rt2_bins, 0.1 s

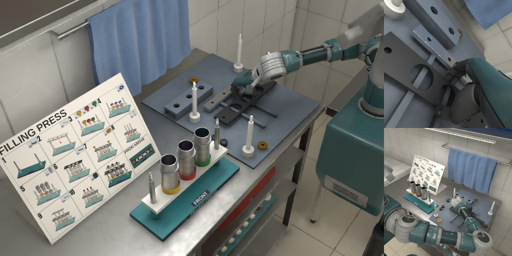R 531 -232 40, -1 -18 -98, 100 -1 -1, 52, tips 16 13 124, 23 79 125, 6 79 125, -10 40 60, -21 39 54. Base. Camera -121 808 1036, 48 -55 -68, -76 -65 -1

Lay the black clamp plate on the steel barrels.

0 129 130 142 128 128 128 157 128 128 128 128 128 128 128 128 128 128 129 127 128 129 127 128 128 128
